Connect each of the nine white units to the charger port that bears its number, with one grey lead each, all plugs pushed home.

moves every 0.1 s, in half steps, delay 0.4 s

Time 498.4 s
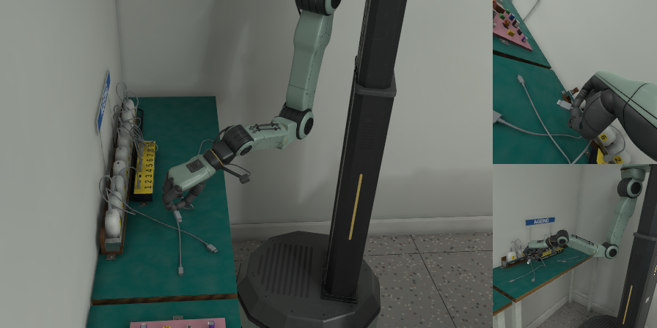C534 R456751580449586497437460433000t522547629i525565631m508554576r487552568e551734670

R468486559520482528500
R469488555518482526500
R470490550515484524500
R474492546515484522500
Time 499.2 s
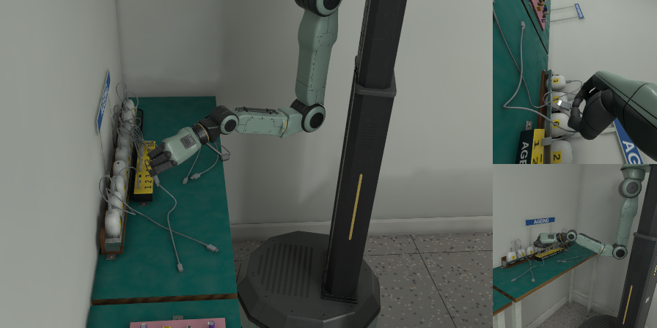C534 R440743606420560498476464410000t522548629i526565631m508554576r487552568e561735682

R477496537515486520500t501503498i501496498
R477496535515486520500t501504498i501496498
R476498533515486520500t500504498m500500501
R476500532515484522500r500499500
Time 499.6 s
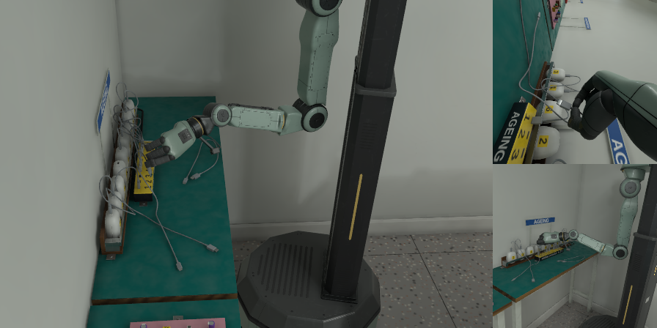C534 R434741614412547495491472404000t522548629i525564631m508554576r487552568e562735682

R481502525513486520500
R488502514510490515500
R493502505507494509500
hold
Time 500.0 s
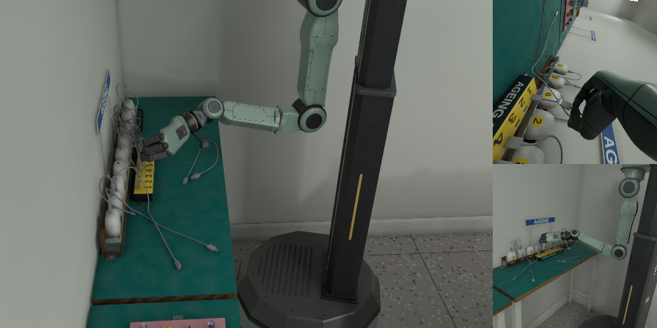C534 R428740622406531487508484402000t522547629i525564631m508554576r487551568e561735681

R498502500502498502500
hold
hold
hold
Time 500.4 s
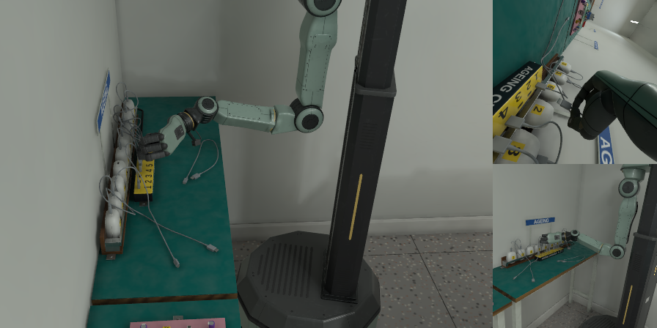C534 R427740624405526485512488401000t522547629i525564631m508554576r487551568e559735681

hold
hold
hold
hold
